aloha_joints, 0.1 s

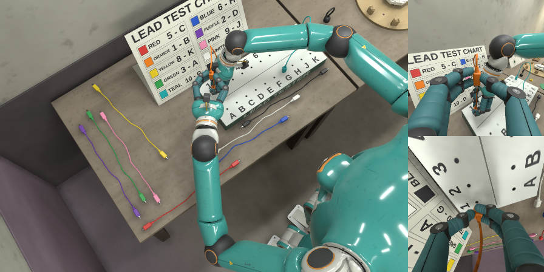R joints 90 38 -70 62 91 -69 -105, 629 -74 90, 12 28 -95, -83 55 6, 2, tips 0 -10 144, 12 6 145, -12 13 147. L joints 53 29 -19 103 61 -43 78, 600 -15 282, 57 -81 -14, -82 -57 0, 8, tips 0 14 144, 12 -12 146, -12 -11 147. Torso joints 456. Base. Camera 267 413 1351, 21 -24 -95, -77 -63 0
[0.930, 0.504, -0.333, 1.806, 1.057, -0.754, 1.363, 0.07, 0.000, 0.014, 0.144, 0.012, -0.012, 0.146, -0.012, -0.011, 0.147, 1.576, 0.663, -1.219, 1.082, 1.592, -1.213, -1.833, 0.02, 0.000, -0.010, 0.144, 0.012, 0.006, 0.145, -0.012, 0.013, 0.147, 0.456, 0.000, 0.000, 0.000]

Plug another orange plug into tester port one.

[0.930, 0.503, -0.333, 1.807, 1.056, -0.755, 1.364, 0.00, 0.000, 0.000, 0.138, 0.012, -0.001, 0.142, -0.012, 0.001, 0.142, 1.588, 0.636, -1.223, 1.025, 1.612, -1.258, -1.858, 0.00, 0.000, 0.002, 0.139, 0.012, 0.004, 0.144, -0.012, -0.005, 0.139, 0.456, 0.000, 0.000, 0.000]
